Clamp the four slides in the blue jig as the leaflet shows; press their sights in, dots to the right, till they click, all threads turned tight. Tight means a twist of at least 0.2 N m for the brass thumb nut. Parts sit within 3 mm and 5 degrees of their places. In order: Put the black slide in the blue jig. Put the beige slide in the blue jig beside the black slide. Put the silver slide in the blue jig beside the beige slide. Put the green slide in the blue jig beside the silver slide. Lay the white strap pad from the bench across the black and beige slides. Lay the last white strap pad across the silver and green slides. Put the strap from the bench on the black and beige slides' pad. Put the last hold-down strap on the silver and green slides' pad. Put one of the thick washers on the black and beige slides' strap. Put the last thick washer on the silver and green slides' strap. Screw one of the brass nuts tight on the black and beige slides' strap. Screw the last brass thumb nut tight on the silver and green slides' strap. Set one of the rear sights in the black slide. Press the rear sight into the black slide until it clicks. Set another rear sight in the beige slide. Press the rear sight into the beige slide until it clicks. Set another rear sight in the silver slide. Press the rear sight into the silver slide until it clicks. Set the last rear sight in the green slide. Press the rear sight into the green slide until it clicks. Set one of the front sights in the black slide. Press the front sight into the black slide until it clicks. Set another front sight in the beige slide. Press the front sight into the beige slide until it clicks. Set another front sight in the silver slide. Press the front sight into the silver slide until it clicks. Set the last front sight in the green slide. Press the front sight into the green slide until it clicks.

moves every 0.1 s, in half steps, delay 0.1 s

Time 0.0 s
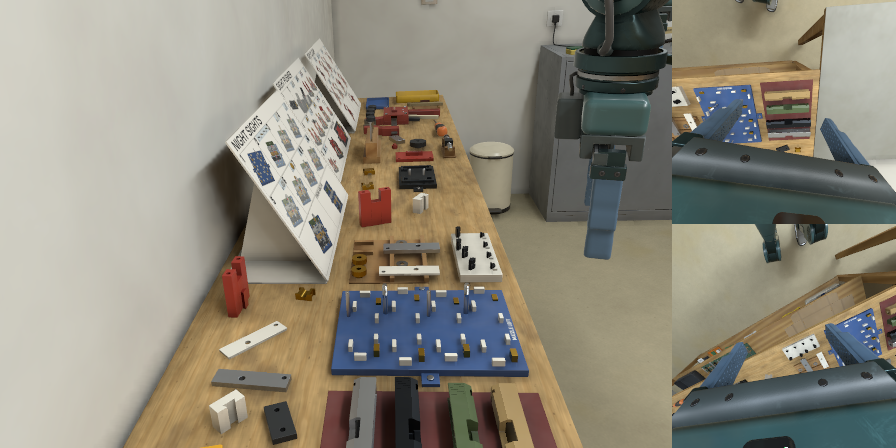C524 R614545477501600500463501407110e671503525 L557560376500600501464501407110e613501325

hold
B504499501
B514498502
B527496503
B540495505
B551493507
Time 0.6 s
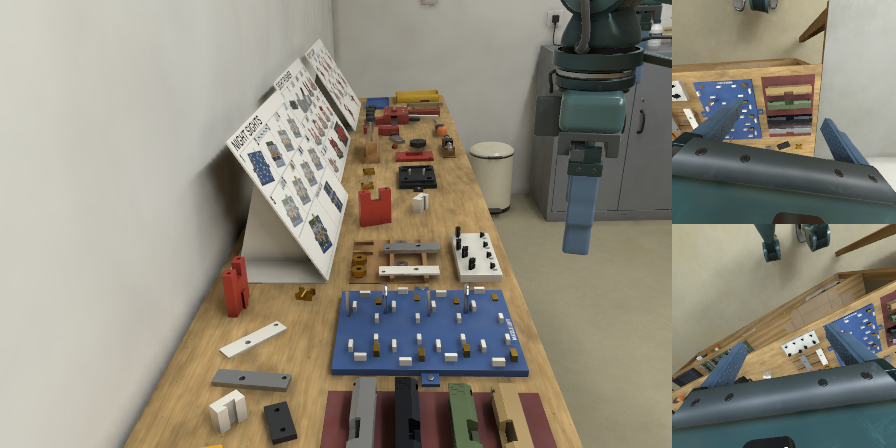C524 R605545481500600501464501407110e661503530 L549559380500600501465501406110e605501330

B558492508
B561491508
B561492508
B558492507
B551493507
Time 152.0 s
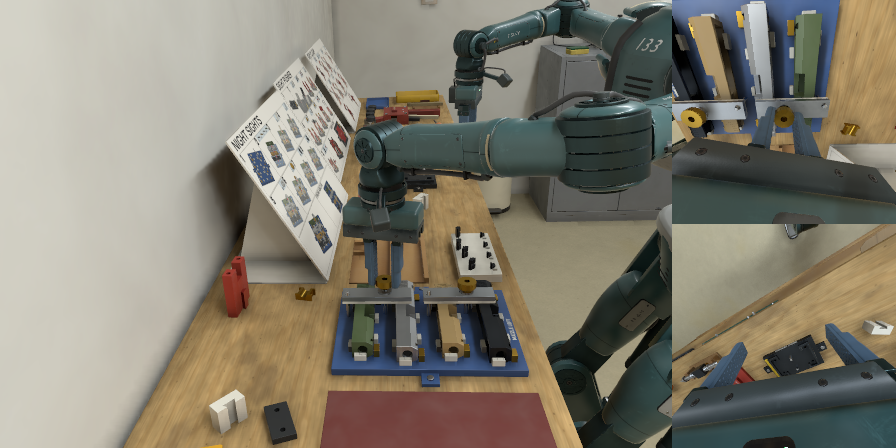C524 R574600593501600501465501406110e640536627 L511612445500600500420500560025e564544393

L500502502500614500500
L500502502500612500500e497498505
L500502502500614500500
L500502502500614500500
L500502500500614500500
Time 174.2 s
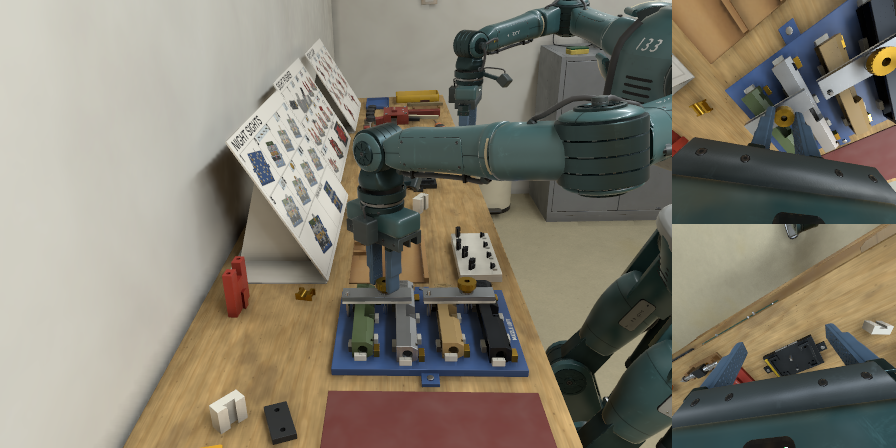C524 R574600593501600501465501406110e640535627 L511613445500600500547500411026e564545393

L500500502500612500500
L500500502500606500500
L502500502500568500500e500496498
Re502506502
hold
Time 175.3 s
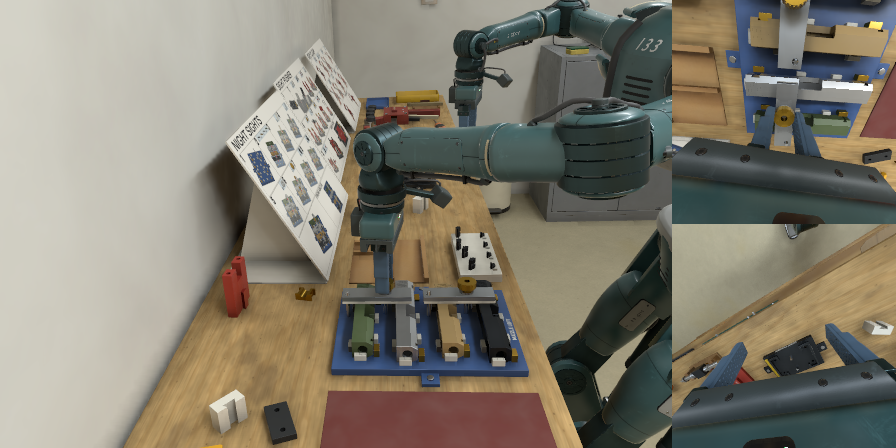C524 R574600593501600501465501406110e640536627 L511613445500600500476500403034e564546393

hold
L498500500500492500500
L500500500500456500500
L500500500500418500500
L500500500500398500500e500496498
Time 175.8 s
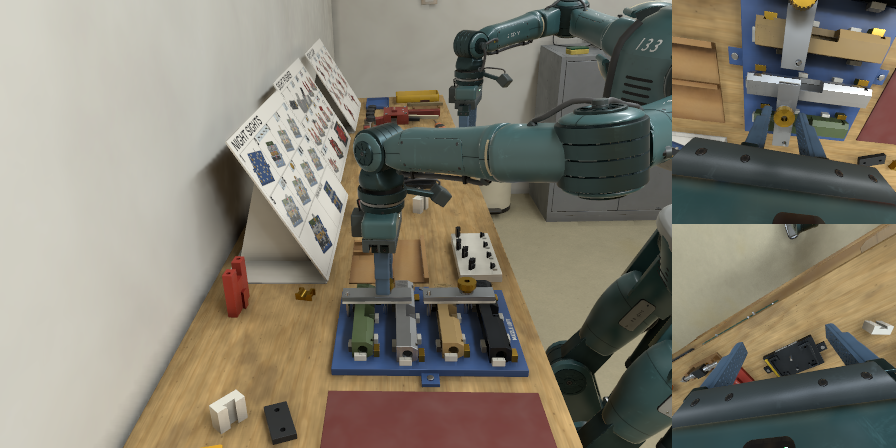C524 R574600593501600501465501406110e640536627 L511613445500600500498500400035e564546393

L500500500500394500500
L500500500500394500500
L500500500500394500500
Re502500500 L500500500500394500500e500494500
L500500500500394500500
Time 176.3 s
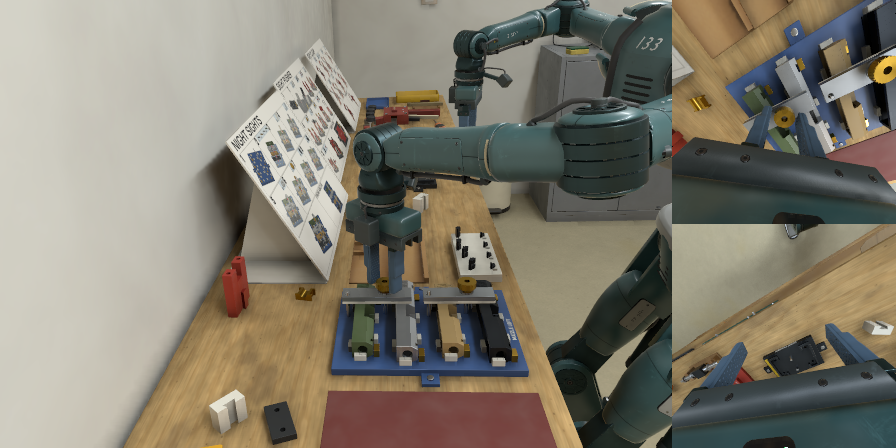C524 R574600593501600501465501406110e640536627 L511613445500600500582499442035e564545393

L500500500500394502500
L500500500500396502500
L500500500500394500500
L500500500500394500500
L500500500500394500500e500498500
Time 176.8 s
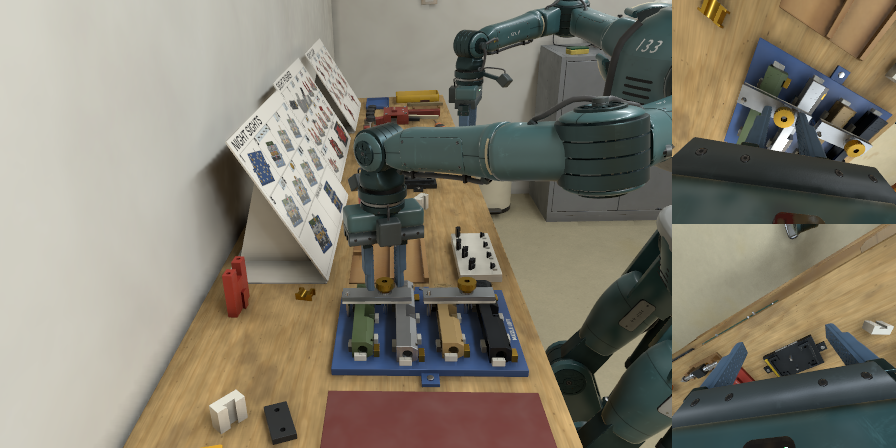C524 R574600593501600501465501406110e640536627 L511613445500600500590500544035e564546393

L500500500500394500500
L500500500500394500500
L500502500500396500500e502496500
Re502506502 L500500500500394502500
L500498500500394502500
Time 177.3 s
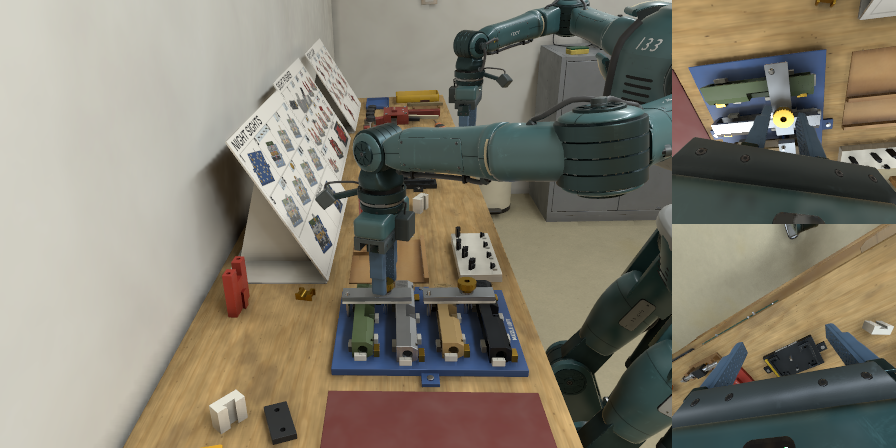C524 R574600593501600501465501406110e640535627 L511613445500600500523500597035e564545393

L500500500500394500500
L500500500500396500500
L500502500500396500500e500494502
L500500500500394500500
L500498500500394500500
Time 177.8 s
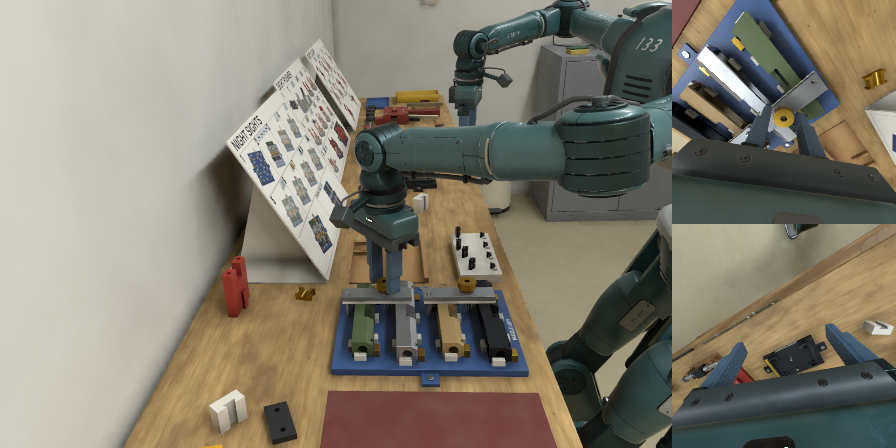C524 R574600593501600501465501406110e640536627 L511614445500600500432500574035e564544393

L500500500502394500500
L500500500502394500500
L500500500500402500500
L500500500500438500500
hold
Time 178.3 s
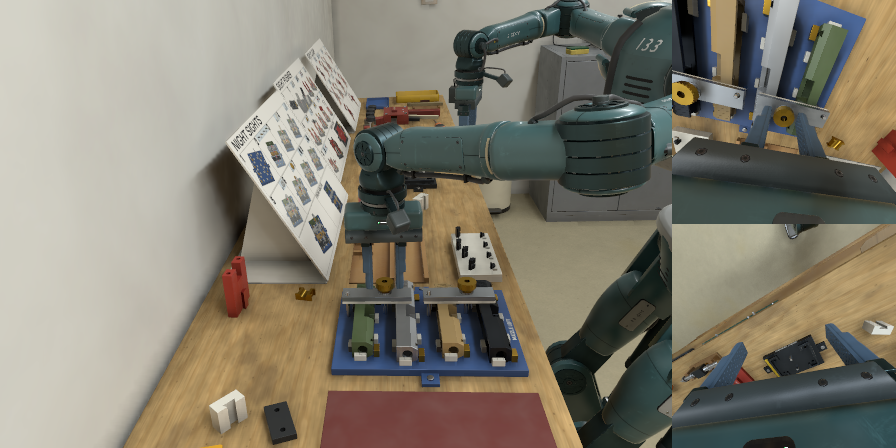C524 R574600593501600501465501406110e640536627 L511613445500600500400500490035e564545393

hold
L500500500500500500465
L500502500
hold
hold
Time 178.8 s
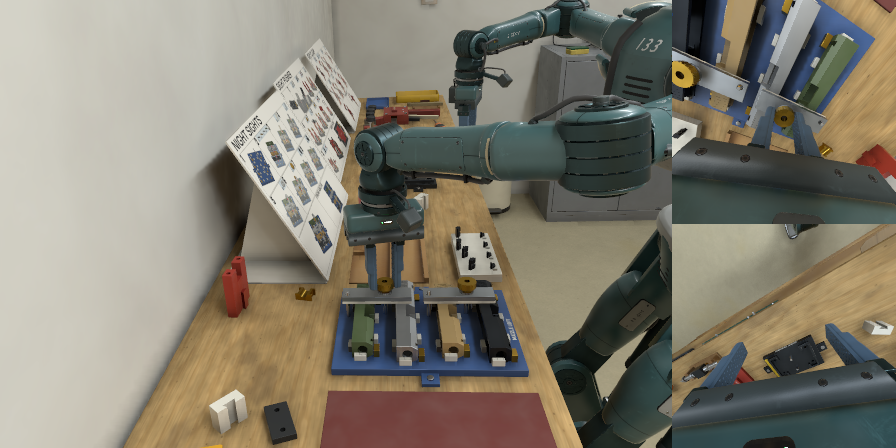C524 R574600593501600501465501406110e640536627 L511613445500600500401500486025e564545393

hold
hold
L500502500500508500500
L500502500500544500500e497494505
L500502500500582500500
L500502500500600500500
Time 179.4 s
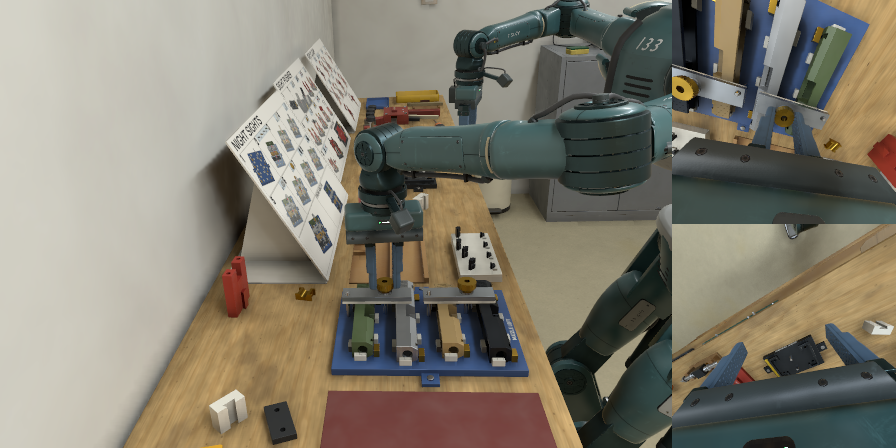C524 R574600593501600501465501406110e640536627 L511613445500600500404500527024e564544393

L500502500498604500500
L500502498498606500500
L498502500500606500500
L498502500500604500500
Re500502500 L498502500500606500500e500496500
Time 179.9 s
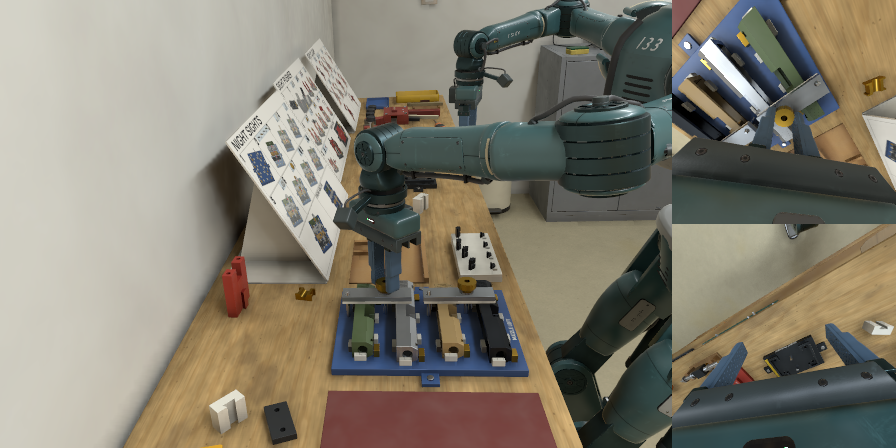C524 R574600593501600501465501406110e640536627 L512613445500600500458500591024e564545393

L498502500500606500500
L498502500500606500500
L498502500500606500500
L498502500500606500500
L498502502500606500500
